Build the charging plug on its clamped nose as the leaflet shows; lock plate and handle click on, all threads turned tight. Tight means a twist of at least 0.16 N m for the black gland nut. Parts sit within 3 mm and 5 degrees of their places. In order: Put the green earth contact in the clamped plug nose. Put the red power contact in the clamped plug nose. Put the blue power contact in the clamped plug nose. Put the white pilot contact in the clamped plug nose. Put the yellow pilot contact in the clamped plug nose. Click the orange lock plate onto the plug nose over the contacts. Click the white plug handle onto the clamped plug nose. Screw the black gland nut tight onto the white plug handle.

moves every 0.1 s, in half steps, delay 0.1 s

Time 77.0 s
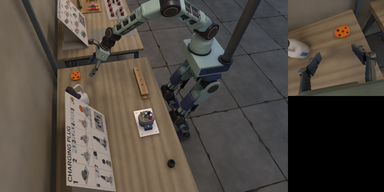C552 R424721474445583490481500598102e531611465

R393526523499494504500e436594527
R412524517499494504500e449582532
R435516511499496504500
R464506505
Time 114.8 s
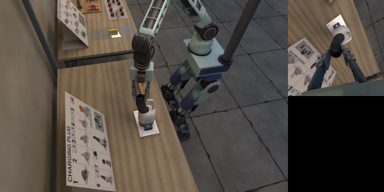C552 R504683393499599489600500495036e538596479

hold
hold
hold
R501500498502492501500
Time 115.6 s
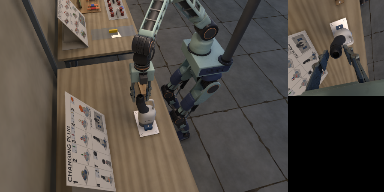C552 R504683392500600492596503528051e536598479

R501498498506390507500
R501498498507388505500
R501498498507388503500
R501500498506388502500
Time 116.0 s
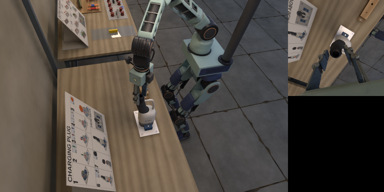C552 R503683393500600497544503590051e531604478

R501500498504388501500e477530500
R500500500500388500500
R500500500498390499500
R500500500500390500500
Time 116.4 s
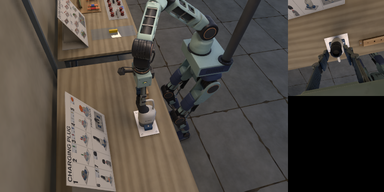C552 R504683392500600500473500596051e526610477

R500500500500390500500
R500502500500388500500
R500500500498390499500
R500500500498388499500
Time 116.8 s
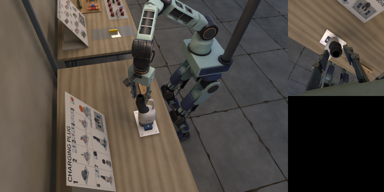C552 R503683392500600500407500536051e522615478

R500500500500388500500e484528502
R500500500500390500500
R501500498500390500500
R500500500500390500500
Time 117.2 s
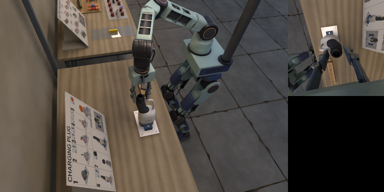C552 R503682392500600500411500454051e519620478

R500500500500390500500
R500502500498388499500
R500500500498388499500e487526499
R500500500500390500500
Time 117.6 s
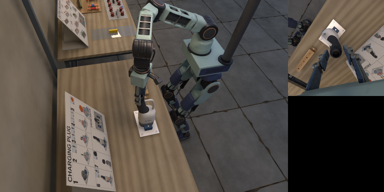C552 R503683392500600500474500403051e517624478

R501500498500390500500
R503502499500388500500
R500500500500388500500
R500500500500396500500e493520495
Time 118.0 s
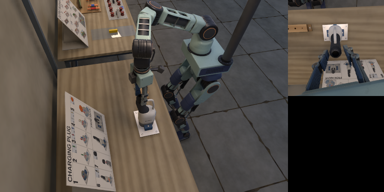C552 R503682392500600500554500416051e515629478

R500500500500436500500
R500500500500476500500
R500500500
hold
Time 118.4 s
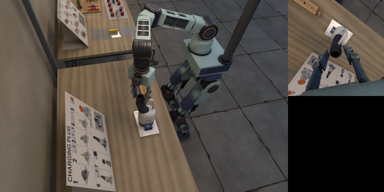C552 R503682392500600500588500452051e514632477

R500500500500502500479
hold
R500500500500500500500
hold
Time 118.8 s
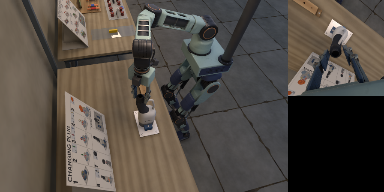C552 R504682392500600500587500451043e514631477

hold
hold
R503500499500508500492
R503500499500546500500
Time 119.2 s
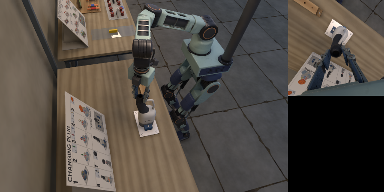C552 R503682392500600500587500451037e514631477

R503500499500588500500
R503500499500608500500
R503500499500612500500e506486502
R503500499500612500500
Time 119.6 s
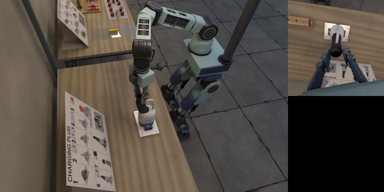C552 R503682392500600500550500413037e515628478

R503500499500610500500
R503500499500612500500
R503500499503612499500
R503500499503612499500e510484497
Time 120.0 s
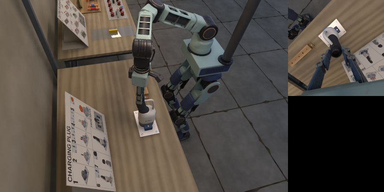C552 R503682393500600500469500405037e517624479

R503500499501610498500
R503500499501610498500
R503500499503612499500
R503500499503612499500
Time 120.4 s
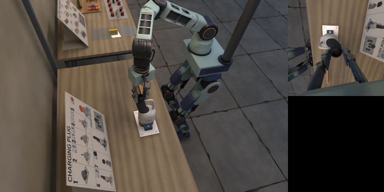C552 R503683393500600499409500458037e519620479

R503500499501612498500e512482496
R503500499501612498500
R501500498501610498500
R501500498501610498500
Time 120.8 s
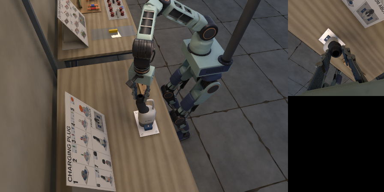C552 R503683392500600500408500540037e522615478

R500500500500612500500
R500500500500612500500
R500500500500610500500e515480495
R500500500500610500500
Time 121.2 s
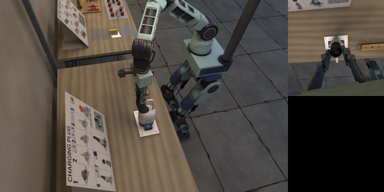C552 R503683392500600500468500595037e526609477

R500500500500612500500
R500500500502610501500
R500500500502612501500
R500500500502612501500
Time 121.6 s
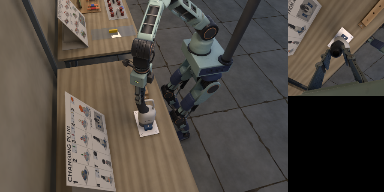C552 R503683392500600500538500592037e531605475

R500500500502612501500
R500500500502612501500e519486490
R499500502503602499500
R499498502501564498500
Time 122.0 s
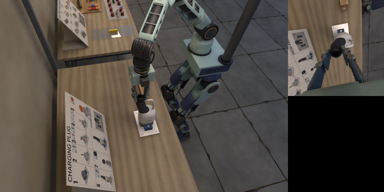C552 R504683392500600500594500533037e535601473

hold
hold
hold
R500498500500500500515
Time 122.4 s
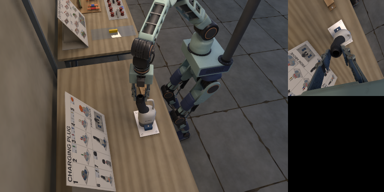C552 R503683392500600500600500495037e537599472

hold
hold
R500502500501500498500
hold
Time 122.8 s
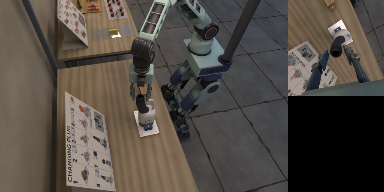C552 R503682392500600500600500495052e537599472

hold
R502498501500474500500
R502500501500430500500
R500500500500400500500
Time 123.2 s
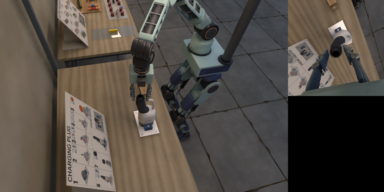C552 R504682392500600500600500502052e536600472

R500502500500392500500
R500500500498390499500
R500500500498388499500
R500500500500388500500
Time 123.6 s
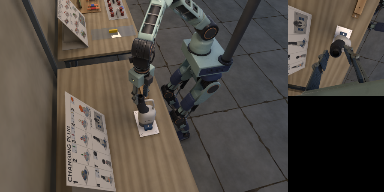C552 R504682392500600500562500578052e532603475

R500500500500388500500
R500500500500390500500e475528510
R500500500500390500500
R501502498498390499500
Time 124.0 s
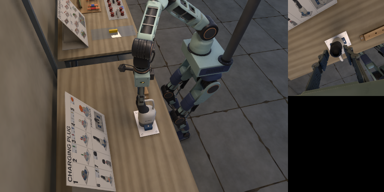C552 R504682392500600500484500599052e527608477

R500500500498388499500
R499500502500390500500
R500500500500390500500
R501500498500390500500
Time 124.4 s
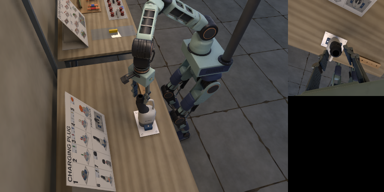C552 R503682393500600500416500554052e523613478

R500500500500390500500
R500500500498388499500
R500500500498388499500e482530502
R500500500500388500500
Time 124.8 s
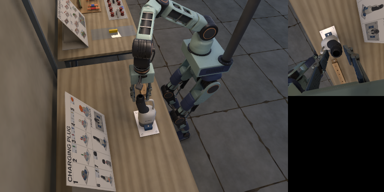C552 R504682392500600500401500484052e520618478

R500502500500388500500
R501500498500388500500
R500500500500390500500
R501500498500388500500
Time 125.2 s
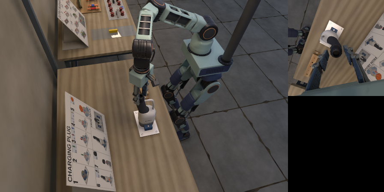C552 R503682392500600500445500416052e517623478

R500500500500388500500
R500500500498390499500e488526498
R500500500498390499500
R500502500500390500500
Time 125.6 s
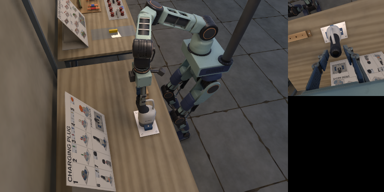C552 R504682392500600500535500406052e515628478

R502500501500390500500
R501500498500412500500
R500500500500458500500
hold
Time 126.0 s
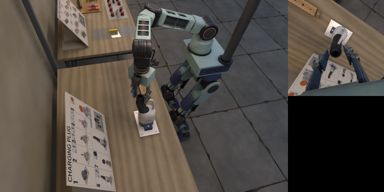C552 R503683392500600500587500451052e514631477

hold
R500500500500500500479
hold
hold
hold
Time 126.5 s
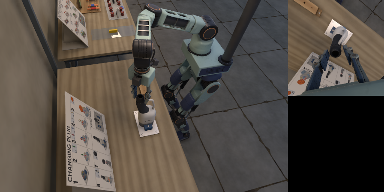C552 R504682392500600500588500452045e514631477

R503500499
hold
R503500499500526500492
R503500499500570500500e502494501
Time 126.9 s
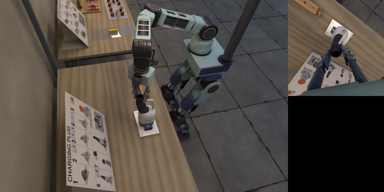C552 R503682392500600500588500452037e514631477

R503500499500600500500
R503500499500610500500
R503500499500612500500
R503500499500612500500e506484500
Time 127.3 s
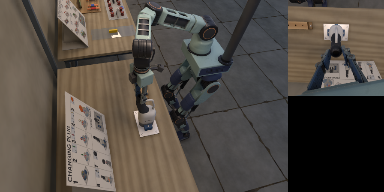C552 R503682392500600500550500414037e515629478

R503500499500612500500
R503500499503610499500
R503500499503610499500
R503500499503612499500
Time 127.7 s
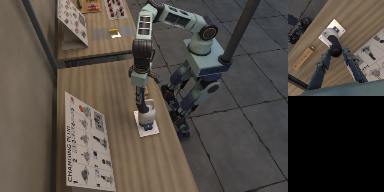C552 R503683392500600500460500408037e517624479

R503500499503612499500e510482497
R503500499501610498500
R503500499501610498500
R503500499501612498500
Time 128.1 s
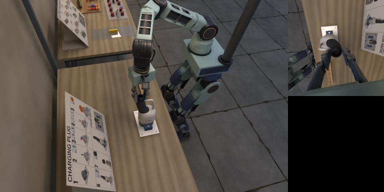C552 R503683392500600500405500468037e519620479

R503500499501612498500
R503500499501612498500e513482494
R501500498501612498500
R500500500501612498500
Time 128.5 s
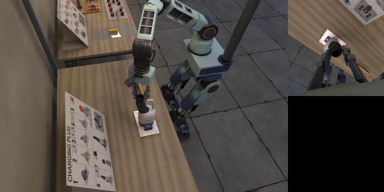C552 R503683392499600500413500549037e522614478

R500500500501610498500
R500500500500612500500
R502500501500612500500
R500500500500612500500e517482494
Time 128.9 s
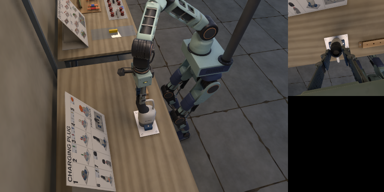C552 R503683392500600500477500597037e526609477

R500500500500612500500
R500500500500610500500
R500500500502612501500
R500500500502612501500
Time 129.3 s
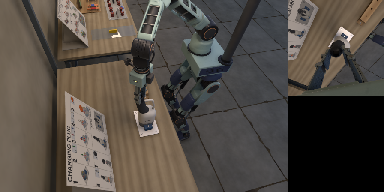C552 R503683392500600500556500583037e531605475

R500500500502612501500
R500500500502612501500
R500498500500586500500
R500498500500542500500
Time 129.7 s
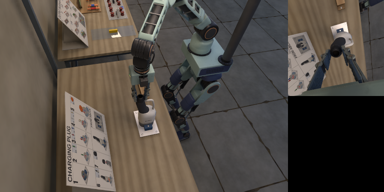C552 R503683392500600500597500524037e536600473

R500498500501510498500
hold
R500498500500500500500
hold
hold
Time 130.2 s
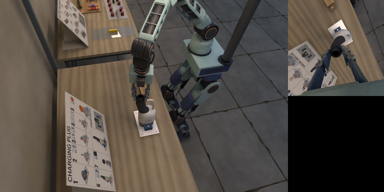C552 R503683392500600500600500495037e537599472

hold
hold
R499498502
hold
hold
R499496502500500500515
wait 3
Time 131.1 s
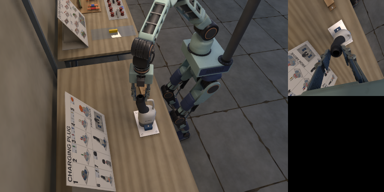C552 R503682392500600500600500495044e538599472

hold
hold
R500502500500476500500e488508504
R500502500500434500500
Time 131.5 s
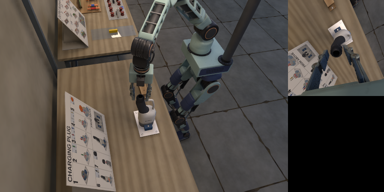C552 R503682392500600500600500497052e537599472

R500500500500406500500
R503500499500398500500
R500500500500396500500
R500500500501396498500
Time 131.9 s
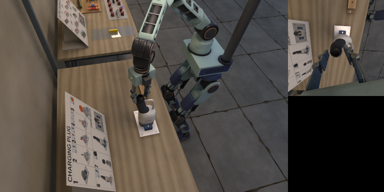C552 R503682392500600500585500553052e533602474

R500500500500394500500
R500500500498394499500
R500500500498394499500
R500502500500396500500e476526508
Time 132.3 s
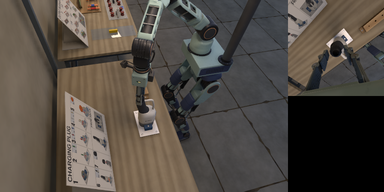C552 R503682392500600500512500599052e529606476

R500500500500396500500
R500500500500396500500
R500500500500420500500
R501500498500462500500
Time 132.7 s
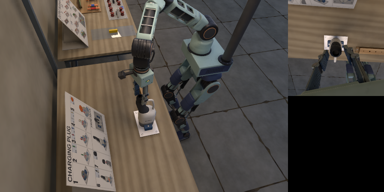C552 R503682392500600500440500580052e524612478

hold
R500500500
R500500500500500500479
hold
